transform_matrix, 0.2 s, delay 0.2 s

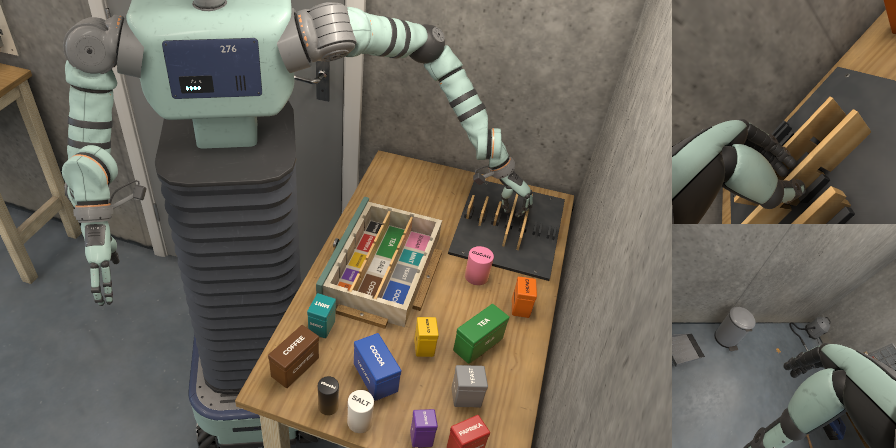R 426 -192 265, 0 0 -100, 100 0 0, 81, tips 13 -10 103, 18 89 104, 3 90 105. L 55 715 48, 0 0 -100, -44 -90 0, 14, tips 13 -26 104, 18 -52 106, 3 -53 106. Base. Camera 1251 149 1136, -73 6 -68, 8 100 1
right matrix: 0.000 1.000 -0.001 0.426 1.000 0.000 -0.001 -0.192 -0.001 -0.001 -1.000 0.265; gripper: 0.081; thumb: 0.013 -0.010 0.103; index: 0.018 0.089 0.104; middle: 0.003 0.090 0.105
left matrix: 0.899 -0.438 -0.002 0.055 -0.438 -0.899 -0.002 0.715 -0.001 0.003 -1.000 0.048; gripper: 0.014; thumb: 0.013 -0.026 0.104; index: 0.018 -0.052 0.106; middle: 0.003 -0.053 0.106
base: 0.000 0.000 0.000

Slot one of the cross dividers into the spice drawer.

right matrix: 0.000 1.000 -0.001 0.426 1.000 0.000 0.000 -0.192 0.000 -0.001 -1.000 0.265
left matrix: 0.899 -0.437 -0.003 0.055 -0.437 -0.899 -0.004 0.716 -0.001 0.005 -1.000 0.038; gripper: 0.013; thumb: 0.013 -0.027 0.104; index: 0.018 -0.050 0.106; middle: 0.003 -0.051 0.106
